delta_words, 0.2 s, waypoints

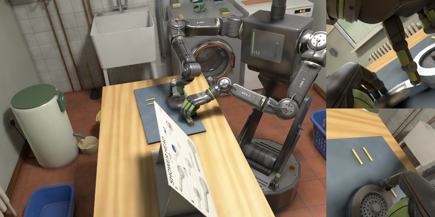R -10 853 1262, 0 100 0, -64 0 77, 96, tips 16 -10 124, 23 101 126, 6 104 125, -10 43 56, -22 42 51. L 31 869 1144, -47 87 -14, 83 49 26, 19, tips 16 -28 124, 22 -62 125, 4 -62 125, -12 -61 122, -27 -58 110. Base. Camera 1766, -6 58 81, 100 10 0

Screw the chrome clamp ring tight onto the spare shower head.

R away 1 ccw 19 close 1t499497499i501504499m500503500r500498504l500498504 L down 3 tipaway 0 close 15t501475491i499517493m500510495r500504499l500500500 B500500500
